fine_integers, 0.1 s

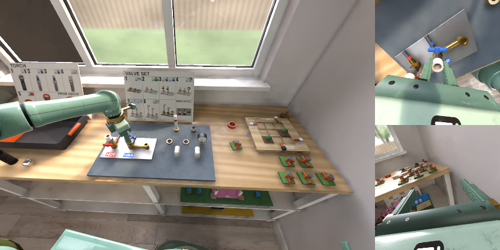R 237 -531 30, 98 -20 -7, -20 -98 -3, 110. L 484 371 104, 0 0 -100, -60 -80 0, 25. Camera 146 14 594, 69 12 -71, 18 -98 0
23687,-53108,3036,22024,-2632,20597,11000,48419,37066,10421,-29807,9883,30,2468

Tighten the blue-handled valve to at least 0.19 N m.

23683,-53109,3040,22022,-2629,20601,11000,48442,37062,10387,-29893,9871,-19,1468
